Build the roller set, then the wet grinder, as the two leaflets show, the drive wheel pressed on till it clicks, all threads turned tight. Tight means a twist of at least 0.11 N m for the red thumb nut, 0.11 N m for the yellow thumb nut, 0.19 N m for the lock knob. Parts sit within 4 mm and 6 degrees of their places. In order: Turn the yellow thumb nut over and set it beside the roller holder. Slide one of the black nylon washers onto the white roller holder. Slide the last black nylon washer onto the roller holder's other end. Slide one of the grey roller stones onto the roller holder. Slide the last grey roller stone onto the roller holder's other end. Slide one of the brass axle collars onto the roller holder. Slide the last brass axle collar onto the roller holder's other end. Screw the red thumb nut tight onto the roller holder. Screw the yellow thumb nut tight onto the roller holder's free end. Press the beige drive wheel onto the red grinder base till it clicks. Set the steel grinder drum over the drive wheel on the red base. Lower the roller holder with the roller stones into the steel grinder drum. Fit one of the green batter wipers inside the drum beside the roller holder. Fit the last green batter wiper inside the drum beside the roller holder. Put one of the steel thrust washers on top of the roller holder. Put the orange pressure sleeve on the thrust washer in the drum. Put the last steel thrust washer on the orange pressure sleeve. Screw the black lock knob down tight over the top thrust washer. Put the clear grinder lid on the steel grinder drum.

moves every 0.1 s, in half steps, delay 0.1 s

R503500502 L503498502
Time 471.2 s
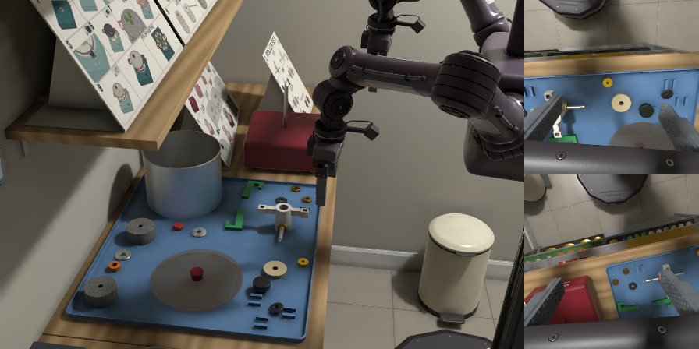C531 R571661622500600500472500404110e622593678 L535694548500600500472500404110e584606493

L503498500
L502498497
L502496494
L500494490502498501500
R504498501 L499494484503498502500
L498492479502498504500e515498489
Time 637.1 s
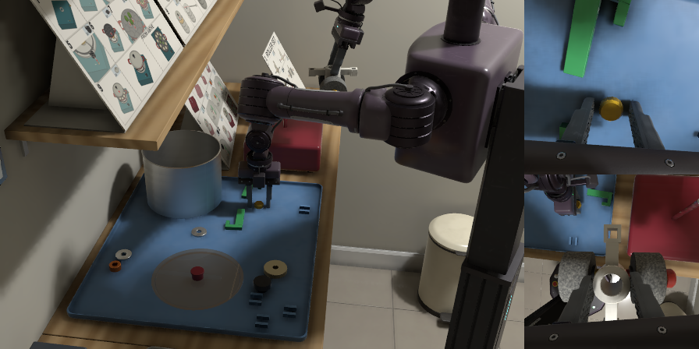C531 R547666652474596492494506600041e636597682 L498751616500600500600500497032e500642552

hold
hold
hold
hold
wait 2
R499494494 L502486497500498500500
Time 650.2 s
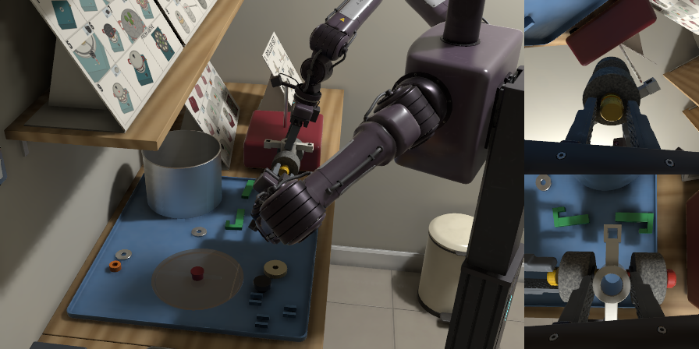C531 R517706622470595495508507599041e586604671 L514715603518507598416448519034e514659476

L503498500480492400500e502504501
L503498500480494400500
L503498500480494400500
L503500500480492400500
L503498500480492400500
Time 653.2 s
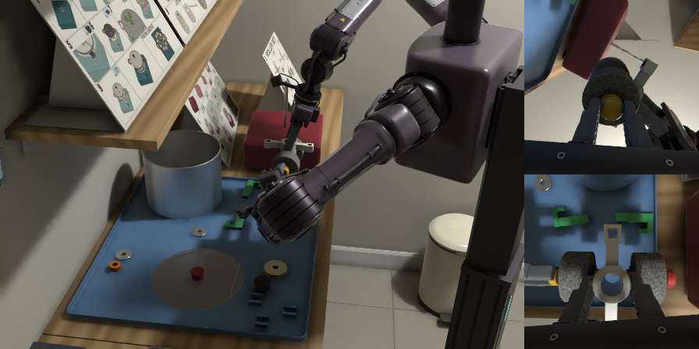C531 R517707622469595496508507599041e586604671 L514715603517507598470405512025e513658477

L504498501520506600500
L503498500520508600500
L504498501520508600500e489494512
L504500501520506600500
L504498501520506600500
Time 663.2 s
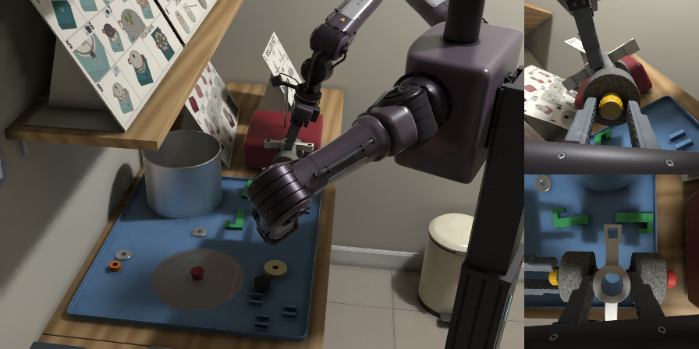C531 R517706622469595495508507599041e586604671 L514715603518507598581556481035e509653482

L504498501480492407500
L504498501479492402500
L503498500480494400500
L503498500480494400500
L503500500480492400500
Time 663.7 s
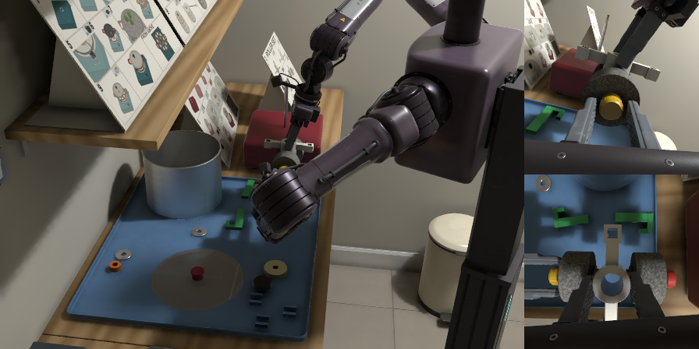C531 R517706622469595495508507599041e586604671 L514715603518507598594470485035e511655480

L503498500480492400500e502506501
L504498501480492400500
L504498501479492402500
L504498498479494402500
L503496500480494400500
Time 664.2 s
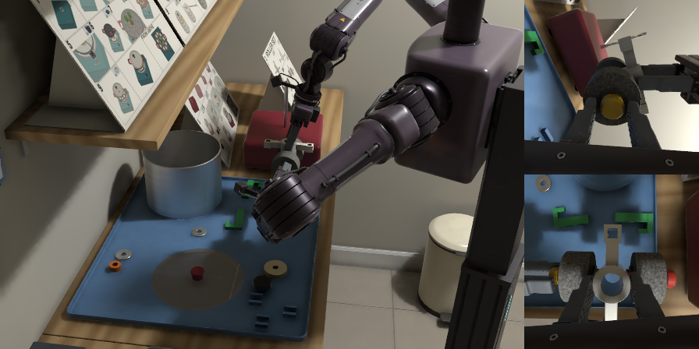C531 R517707622469595495508507599041e586604671 L514715603518507598529404502035e512657478

L503498500480492400500e500506503
L503500500480492400500
L503498502480492400500
L504498501480494400500
L504498501480494400500
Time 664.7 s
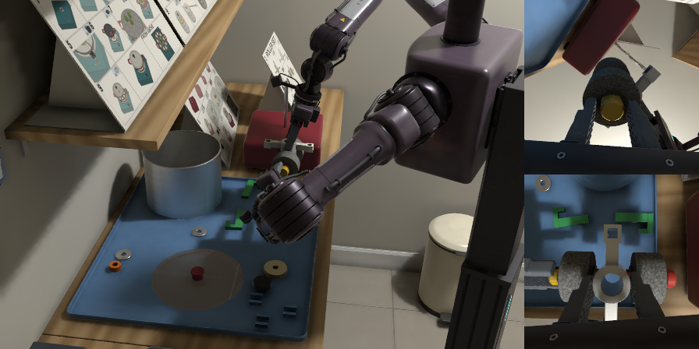C531 R517707622469595495508507599041e586604671 L514715603518507598438423517035e514658477

L503498500479492402500
L503498500479492402500e502504501
L503498500480494400500
L503498500480494400500
L504498501480492400500
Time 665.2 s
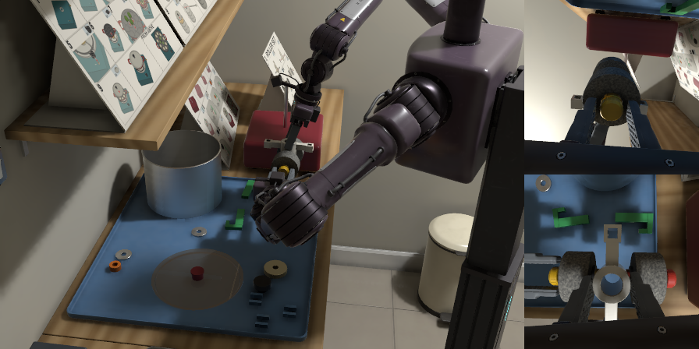C531 R517706622469595495508507599041e586604671 L514715603518506598402510518035e515660476

L504498501480492400500
L503498500480494400496e500506503
L503498500486496426500
L503498500493498468500
L504498501497500493496
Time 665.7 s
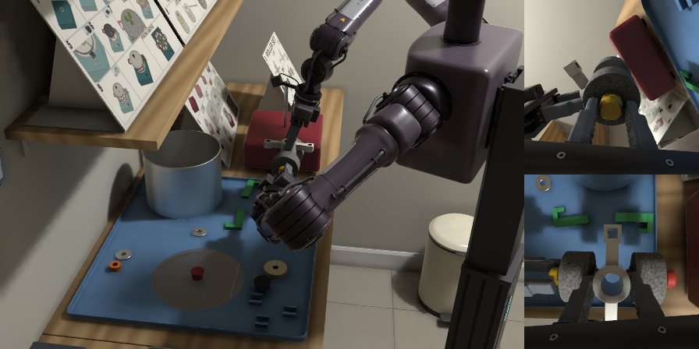C531 R517707622469595495508507599041e586604671 L514715603518506598440580506031e516661475

hold
L503498500500500500496
hold
L503500500500500503496
hold
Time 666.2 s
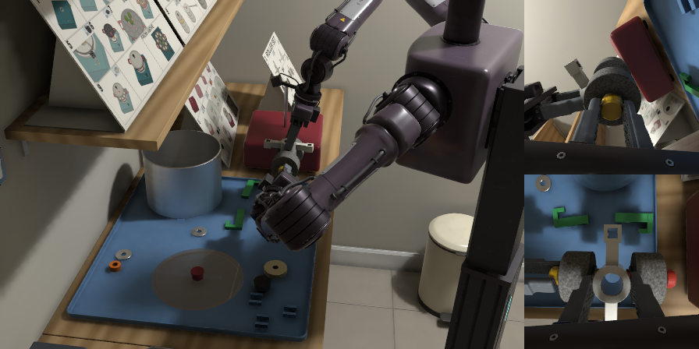C531 R517706622469595496508507599041e586604671 L514715603518506598441581506025e516661475

L503500500500500500496
hold
L504498501505500528500
L504498501513504568500
L503498500518506592500
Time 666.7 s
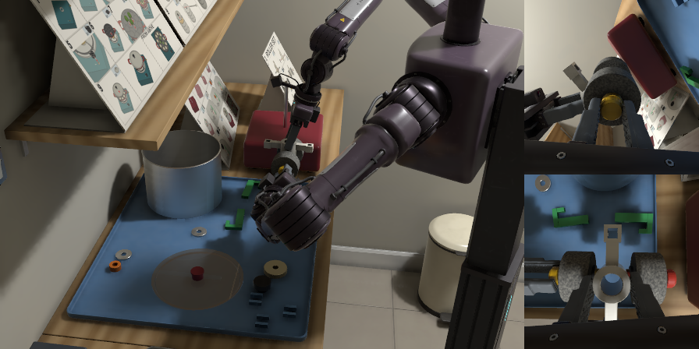C531 R517707622469595496508507599041e586604671 L514715603518506598434575507025e516661475

L503498500519506597500
L503498500520506600500
L503498500520506600500e489492509
L503498500520506600500
L504498501520506600500
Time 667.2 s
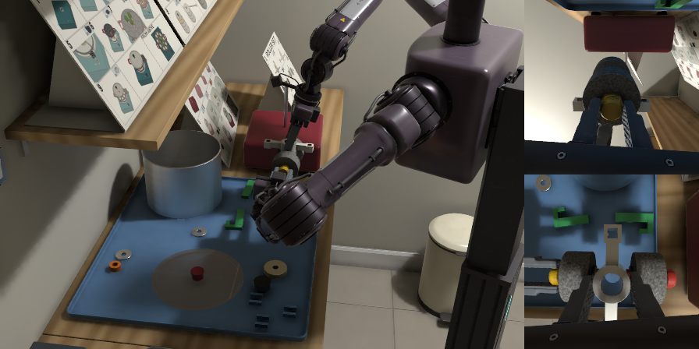C531 R517707622469595496508507599041e586604671 L514715603518506598403482519025e515659476

R504492501500500500500 L504500501520506600500
L504500501521506601500
L503498500521506601500
L503498500520506600500
L503498500520506600500e490494510
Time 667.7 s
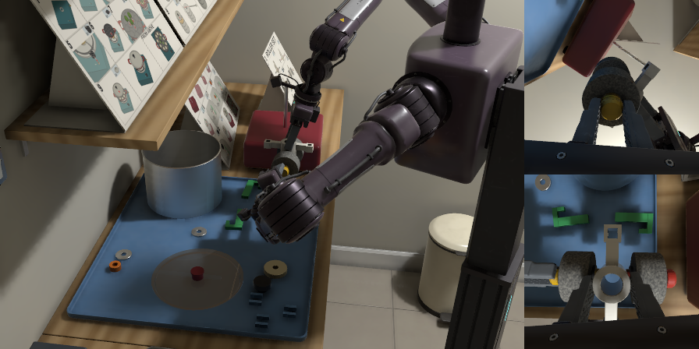C531 R517707622470595496508507599041e586604671 L514715603519507598453413515025e514658477

L503498500520506600500
L503498500521506598500
L504498501521506598500
L504498501521506601500
L503498500521506601500e489494512
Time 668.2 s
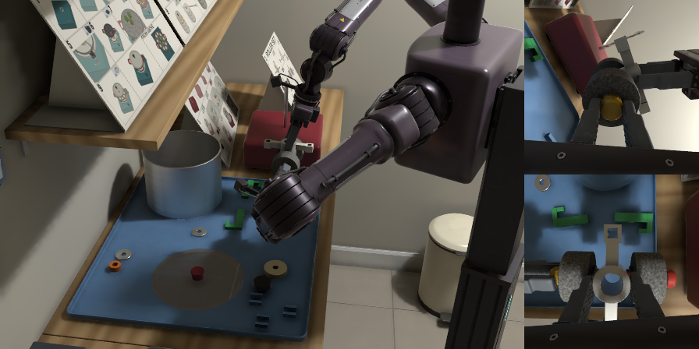C531 R517707622470595496508507599041e586604671 L514715603518507598553415496025e512657479

L503498500520506600500
L503498500520508600500
L504500501520508600500
L504498501520506600500
L503498500520506600500
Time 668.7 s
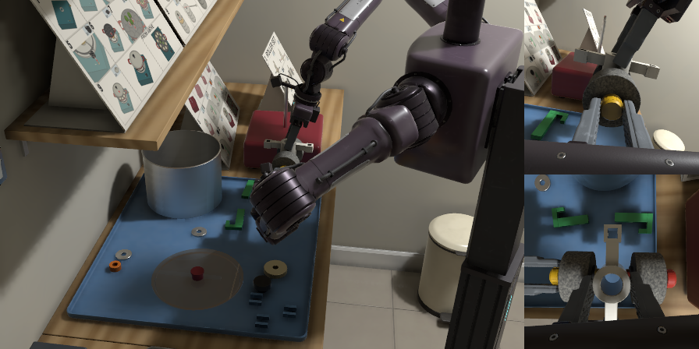C531 R517707622470595496508507599041e586604671 L514715603518507598598496482025e510655480

L503498500520508600500e489492512
L504498501514506574500
L504498501506502533500
hold
hold
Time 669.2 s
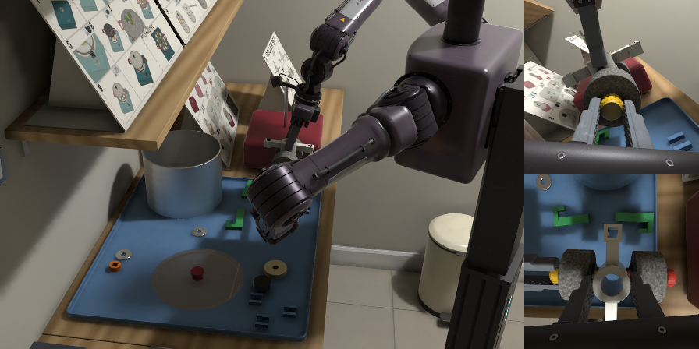C531 R517707622470595496507507599041e586604671 L514715603518507598581555481025e509654482

hold
hold
hold
hold
L506498499502500501512
hold
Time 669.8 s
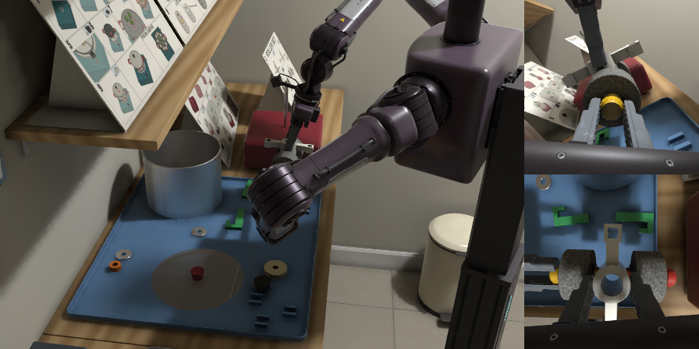C531 R517707622470595495507507600041e586604671 L514715603518507598581555481025e509654482

hold
L504498501
hold
hold
hold
hold
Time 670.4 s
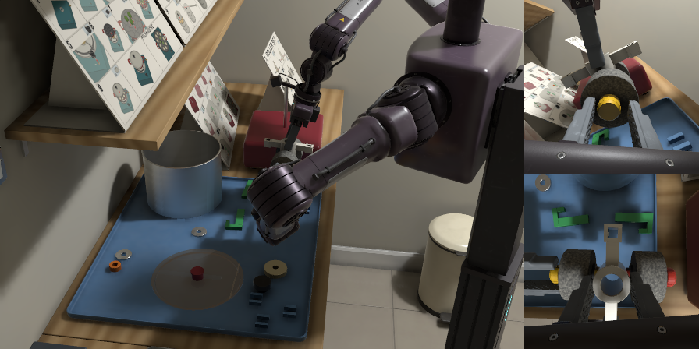C531 R517707622470595496508507599041e586604671 L514715603518506598581556482037e509654482

L502498497
L503498490
L500500476497502500500
L496506450491506499500
L491514427483510496535
L489530411471516492500
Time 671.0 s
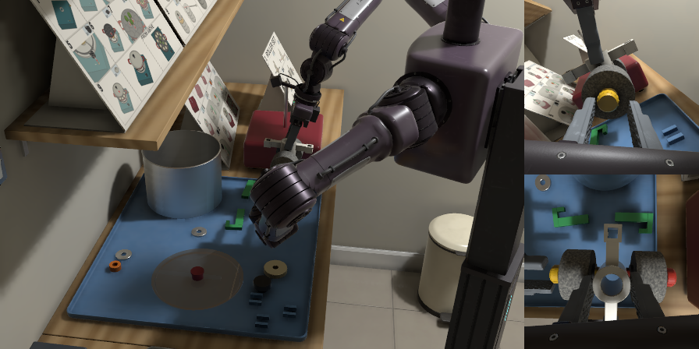C531 R517707623470595496508507599041e586604671 L513716597520509598581555479037e511651478

L488542403460522491500
L487550397453524491500
L489554394448524490500
L489554391445524491500
L487552395447522492500
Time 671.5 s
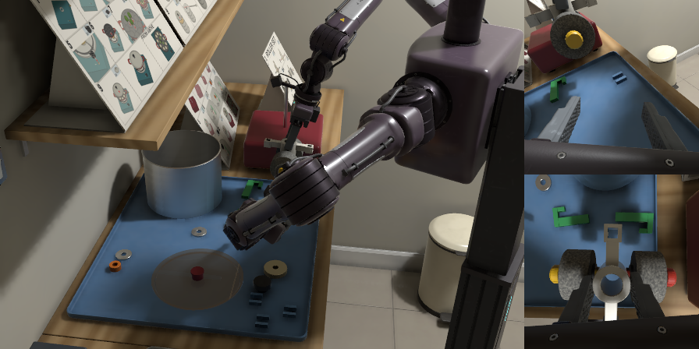C531 R517706622470595496508507599041e586604671 L510726573537537585579536450070e518642468

L487546405453518494500e471486526
L491538423459516495500
L494524447471512499500
L498514469483506500500e478488521
L500506486492502501500
